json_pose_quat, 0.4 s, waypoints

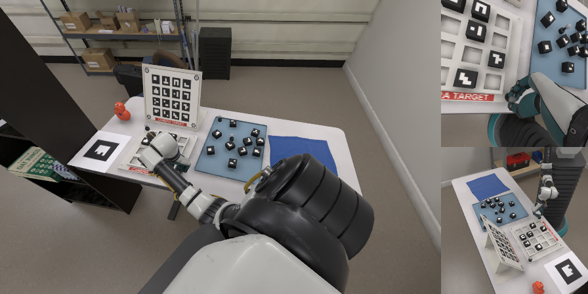R 448 -231 50, 0 47 -88, 0 -88 -47, 8, tips 14 36 124, 24 59 125, 7 59 125, -10 42 56, -22 42 51. Base. Head -50 51. Camera 43 -61 732, 40 -48 -78, -77 -64 0
{"arm": {"position": [0.448, -0.231, 0.050], "rotation": [0.244, -0.970, -0.002, -0.001], "gripper": 0.008, "thumb": [0.014, 0.036, 0.124], "index": [0.024, 0.059, 0.125], "middle": [0.007, 0.059, 0.125], "ring": [-0.010, 0.042, 0.056], "little": [-0.022, 0.042, 0.051]}, "base": [0.000, 0.000, 0.000], "head": [-0.874, 0.891]}

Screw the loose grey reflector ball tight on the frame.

{"arm": {"position": [0.448, -0.231, 0.051], "rotation": [0.218, -0.871, 0.426, -0.107], "gripper": 0.000, "thumb": [0.019, 0.062, 0.113], "index": [0.022, 0.047, 0.121], "middle": [0.006, 0.048, 0.120], "ring": [-0.011, 0.042, 0.057], "little": [-0.021, 0.041, 0.051]}}
